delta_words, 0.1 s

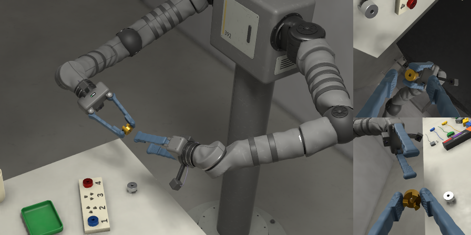R -111 1075 1364, 73 33 -60, -69 37 -63, 28. L -45 1064 1282, -74 30 60, -52 -82 -23, 52. Camera 2084, 2 60 80, 100 -4 0

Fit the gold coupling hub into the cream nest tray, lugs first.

R right 2 up 8 near 2 tipnear 3 cw 6 tipright 10 close 28 L left 12 down 1 away 12 tipaway 3 ccw 1 tipleft 2
